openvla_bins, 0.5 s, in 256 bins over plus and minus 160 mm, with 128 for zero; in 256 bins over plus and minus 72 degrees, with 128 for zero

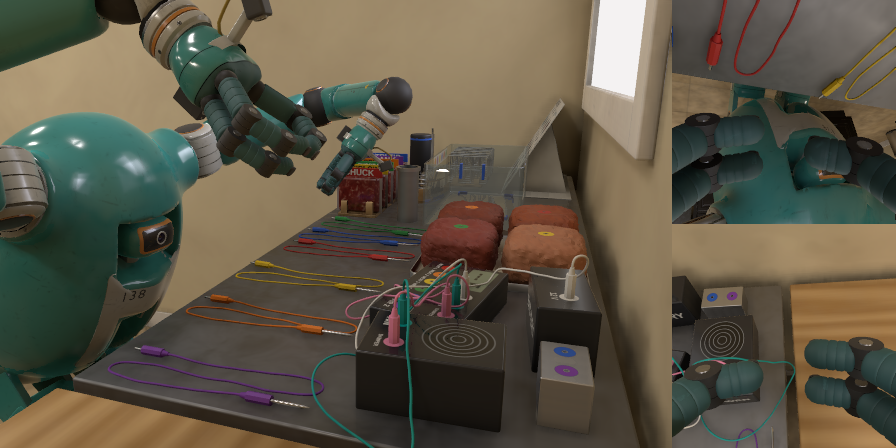R -24 -56 482, 72 69 -8, -35 25 -90, 22, tips 0 -20 130, 12 19 131, -12 19 131. L -26 -63 1100, -60 80 6, 4 10 -99, 22, tips 0 20 130, 12 -19 131, -12 -19 131. Base. Camera 346, -1 -97 -26

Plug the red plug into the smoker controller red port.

128 128 128 128 128 128 45 128 128 128 128 128 128 128 128 128 112 163 165 135 165 91 45 128 128 128 128 128 128 128 128 128 128 128 128
